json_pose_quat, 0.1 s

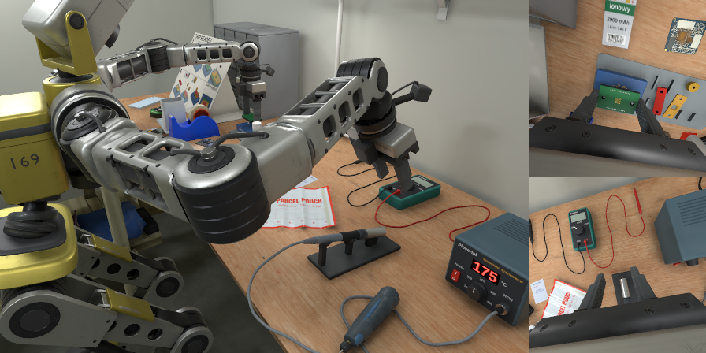R 498 -409 143, 47 0 -88, 0 -100 0, 45. L 549 251 61, -1 2 -100, 2 -100 -2, 63. Base. Camera 7 -834 460, 42 78 -46, 87 -48 -2
{"right": {"position": [0.498, -0.409, 0.143], "rotation": [0.001, -0.970, 0.000, -0.244], "gripper": 0.045}, "left": {"position": [0.549, 0.251, 0.061], "rotation": [0.010, -1.000, -0.010, 0.004], "gripper": 0.063}, "base": [0.000, 0.000, 0.000]}

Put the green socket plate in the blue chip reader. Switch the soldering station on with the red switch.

{"left": {"position": [0.549, 0.251, 0.058], "rotation": [0.011, -1.000, -0.010, 0.004], "gripper": 0.058}}
